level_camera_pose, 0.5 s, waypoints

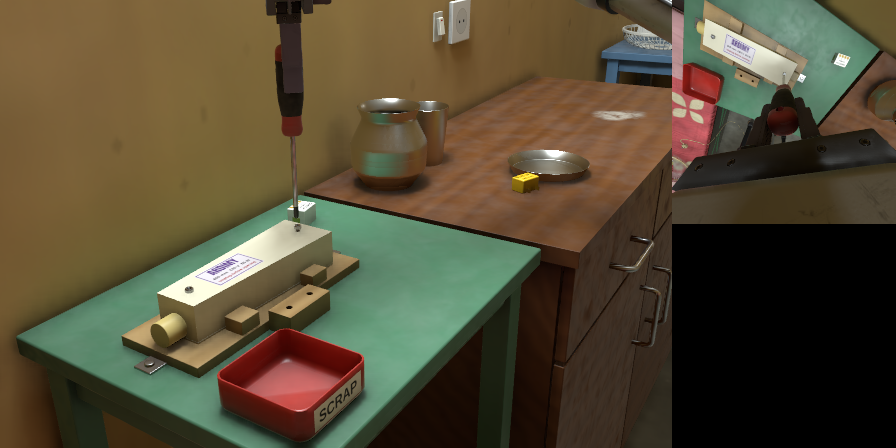R -52 158 797, 1 100 0, -8 0 100, 31. Base. Camera 1179, -1 39 92, 100 3 0
R487540449501600500492500600031 B500500500

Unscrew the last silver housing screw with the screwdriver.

R482540443501600500580499560021
